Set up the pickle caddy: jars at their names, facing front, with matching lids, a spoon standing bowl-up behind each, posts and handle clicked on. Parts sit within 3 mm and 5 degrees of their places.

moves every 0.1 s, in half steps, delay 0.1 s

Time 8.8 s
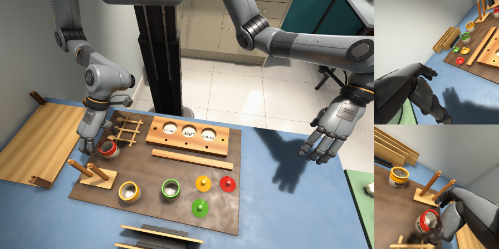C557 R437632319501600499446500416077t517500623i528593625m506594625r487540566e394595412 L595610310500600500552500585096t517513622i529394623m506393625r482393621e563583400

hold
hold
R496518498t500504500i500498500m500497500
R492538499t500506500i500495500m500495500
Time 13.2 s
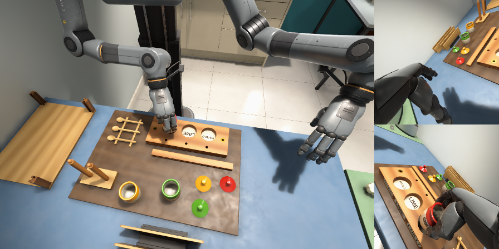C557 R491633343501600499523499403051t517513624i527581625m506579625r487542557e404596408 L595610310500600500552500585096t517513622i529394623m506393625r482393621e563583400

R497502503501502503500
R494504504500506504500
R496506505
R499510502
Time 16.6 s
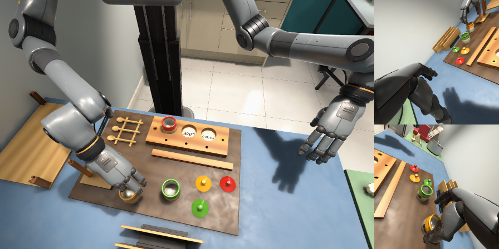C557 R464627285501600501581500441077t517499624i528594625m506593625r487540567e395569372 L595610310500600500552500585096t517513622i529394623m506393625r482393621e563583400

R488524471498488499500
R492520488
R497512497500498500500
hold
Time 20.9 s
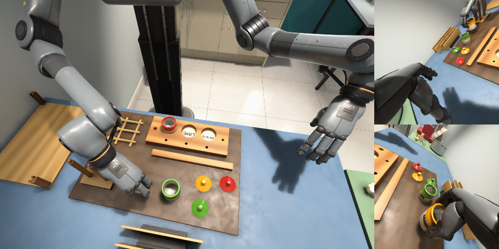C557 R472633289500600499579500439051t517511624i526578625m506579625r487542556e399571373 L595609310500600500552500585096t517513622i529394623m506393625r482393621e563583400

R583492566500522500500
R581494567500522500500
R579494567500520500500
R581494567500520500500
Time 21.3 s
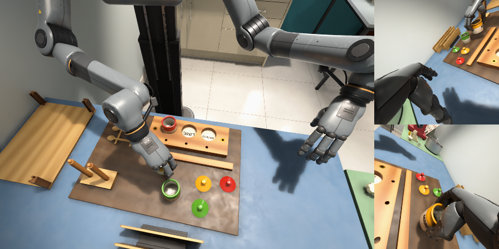C557 R490631303500600500568500427051t517511624i526578625m506579625r487542556e404578379 L595610310500600500552500585096t517513622i529394623m506393625r482393621e563583400

R579492567500522500500
R579492567500522500500
R581494567500520500500
R579494567500520500500e561508520
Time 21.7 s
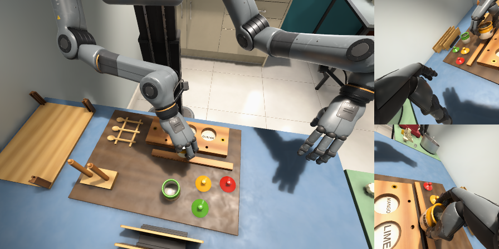C557 R509629319500600500554500416051t517511624i526578625m506579625r487542556e418585386 L595610310500600500552500585096t517513622i529394623m506393625r482393621e563583400

R577496566500520500500e552492500
R574500562500520500500e544478481
R561508551500516500500e539472477
R545516538500512500500e534474481
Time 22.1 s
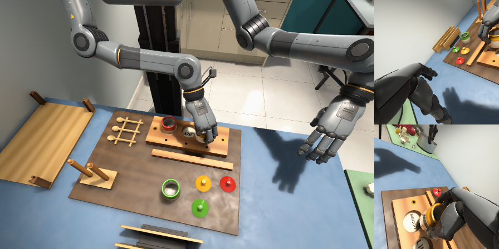C557 R524629331500600500543500410051t517511624i526578625m506579625r487542556e427583385 L595610310500600500552500585096t517513622i529394623m506393625r482393621e563583400

R526520521500508500500e521482485
R511520511e510490491
R501512503e501492492
R500504500e498490488
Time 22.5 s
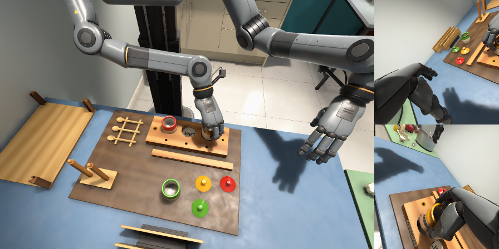C557 R529634335499600500538500408051t517511624i526578625m506579625r487542556e432579382 L595610310500600500552500585096t517513622i529394623m506393625r482393621e563583400

hold
hold
hold
hold
hold
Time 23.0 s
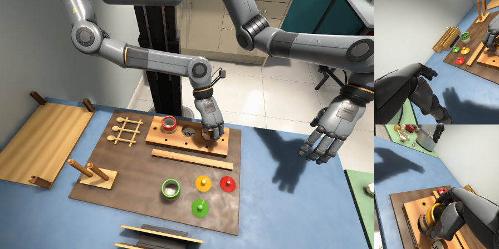C557 R529634335500600500538500408051t517511624i526578625m506579625r487542556e431578381 L595610310500600500552500585096t517513622i529394623m506393625r482393621e563583400

R500496500
R500496500500502500500
R500498500
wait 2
R498498504497502503500e500496496
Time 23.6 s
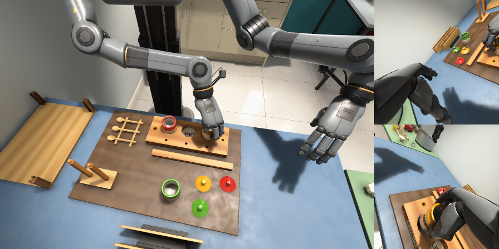C557 R529634335500600500538500407051t517511624i526578625m506579625r487542556e432578381 L595610310500600500552500585096t517513622i529394623m506393625r482393621e563583400

R497500507496504505500e504492491
R498504506e502490490
R499510502e501490492
R498512499e501490492
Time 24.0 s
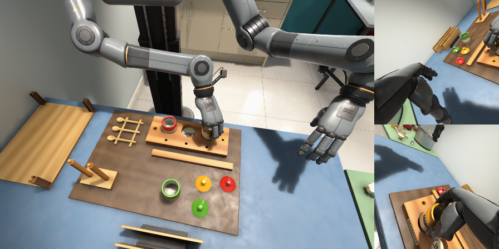C557 R529635336497600498536499407051t517511624i526578625m506579625r487542556e432576379 L595610310500600500552500585096t517513622i529394623m506393625r482393621e563583400

R498516499e503492493
R498518499e503492493
R500516500e503492493
R500514500e503492493
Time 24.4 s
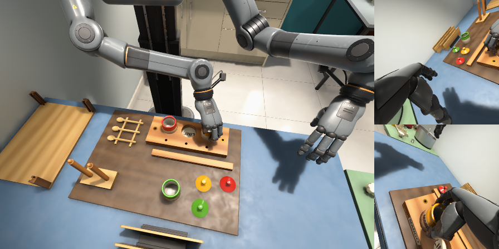C557 R529638336497600498536499407051t517511624i526578625m506578625r487542556e432574378 L595610310500600500552500585096t517513622i529394623m506393625r482393621e563583400

R500512500e505492493
R500508500e503490493
R500506500e503490493
hold
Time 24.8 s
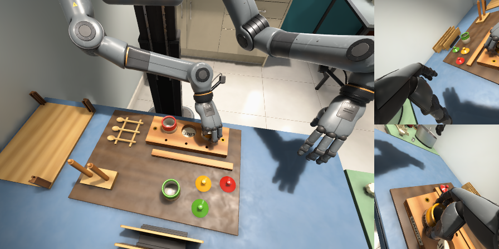C557 R529641336497600498536499407051t517511624i526578625m506578625r487542556e433573376 L595610310500600500552500585096t517513622i529394623m506393625r482393621e563583400

hold
R500500500t501509500i500497500m500495499r500501500
Rt500503500i500499500m500498500r500501500e502490490
R500498500t500499500i500501500m500501500r500499500
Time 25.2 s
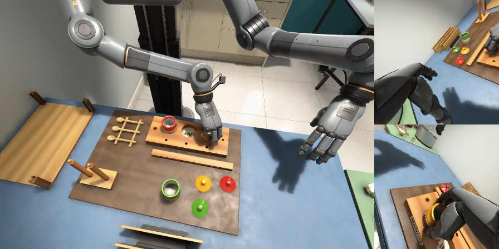C557 R529641336497600498536500407051t517511624i526578625m506578625r486543556e433571375 L595610310500600500552500585096t517513622i529394623m506393625r482393621e563583400

R500494500t500499500i500501500r500499500e502482486
R501468498t500498500i500502500m500502500e497464471
R498440495t500498500i500503500m500503500e491448458
R485432474500496500500t500495500i501507500m500507500r500500502e474448457
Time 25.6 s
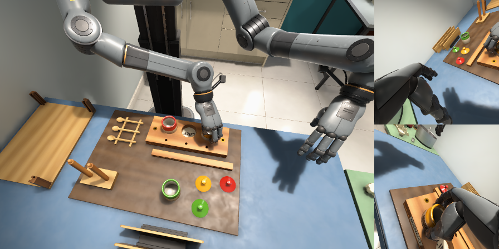C557 R529636336498600498536499407055t517509624i527580625m506580625r487542556e432564369 L595610310500600500552500585096t517513622i529394623m506393625r482393621e563583400

R467438448500492500500t500490500i501512500m500512500r500499505e457458463
R453460425501488498500i501511500m500511500r500500506e447468470
R443482412501486498500t500496500r500499506e445474476
R439494406503486499500r500499505e449478482
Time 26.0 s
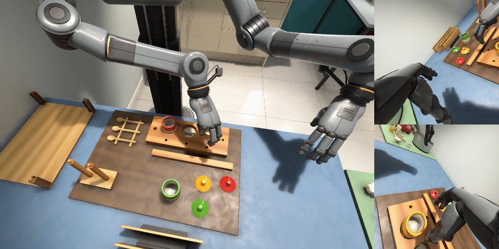C557 R521626324498600498542499409076t517499624i528592625m506592625r487541562e422556363 L595609310500600500552500585096t517513622i529394623m506393625r482393621e563583400

R441496407503486499500r500499504e458480485
R442496409501486498500e467478486
R442498409501488498500e474478489
R442502409501488498500e484480491
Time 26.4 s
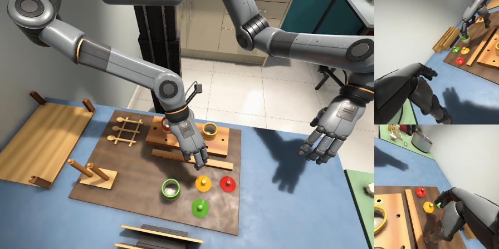C557 R508625304499600499552500414077t517500624i528593625m506593625r487540566e414552360 L595610310500600500552500585096t517513622i529394623m506393625r482393621e563583400

R445504413501488498500e494482493
R452512427501488498500
R463520442498492499500
R479524468498496499500
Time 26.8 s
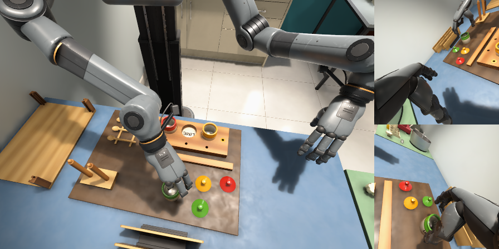C557 R497627287500600500559500419077t517500624i528593625m506593625r487540566e415549359 L595610310500600500552500585096t517513622i529394623m506393625r482393621e563583400

R490522487500498500500
R497514497
hold
hold
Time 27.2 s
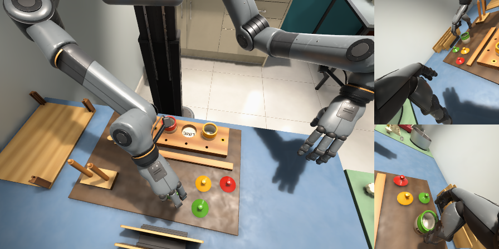C557 R495631284500600500560500420077t517500624i528593625m506593625r487540566e417551360 L595610310500600500552500585096t517513622i529394623m506393625r482393621e563583400

hold
R499522502t500505500i500495500m500496499
R499544502499498502500
R501552503i500495500m500495500
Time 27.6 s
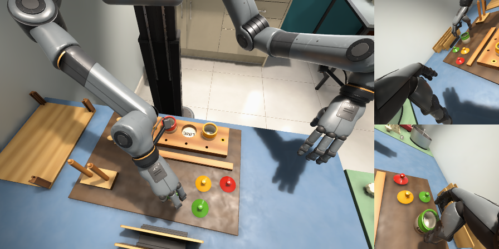C557 R495636284500600500561500421070t517503624i527590625m506591624r487540566e420554361 L595609310500600500552500585096t517513622i529394623m506393625r482393621e563583400

R501548498t500504500i500495500m500495500
R500538500t500505500i500495500m500495500
R499524502i500495500m500495500
R500510500t500504500i500495500m500495500
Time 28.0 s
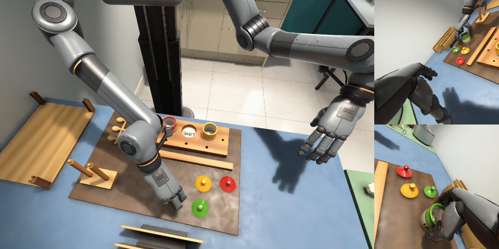C557 R495644284500600500561500421060t517508624i527584625m506585624r487540566e426558364 L595610310500600500552500585096t517513622i529394623m506393625r482393621e563583400

R500504500t500504500i500495500m500495500
Rt500504500i500495500m500495500
Rt500504500i500495500m500495500
Rt500499500i500501500m500499500
Rt500504500i500499500m500499500
